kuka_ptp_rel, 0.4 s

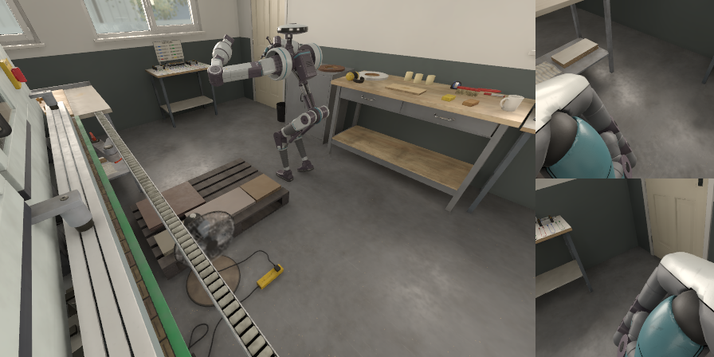R joints 105 56 -56 130 45 -90 121, 727 -174 1095, 46 49 -74, 72 -70 -2, 0, tips 30 54 100, 26 60 154, 9 54 93. L joints 103 71 -47 125 63 -97 110, 686 350 1098, 31 -38 -87, -57 -81 15, 0, tips 30 -55 100, 26 -60 153, 9 -55 93. Torso joints 354. Base. Camera -1367 1532 1518, 61 -51 -61, -65 -76 -2

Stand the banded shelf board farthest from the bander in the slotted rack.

R: PTP_REL {A1 -0.03, A2 0.11, A3 0.05, A4 0.06, A5 0.05, A6 0.07, A7 0.01}
L: PTP_REL {A1 0.06, A2 -0.05, A3 0.01, A4 0.08, A5 -0.01, A6 -0.12, A7 0.06}
SET_base({forward 134.0, left 1.4, turn_left -0.04})
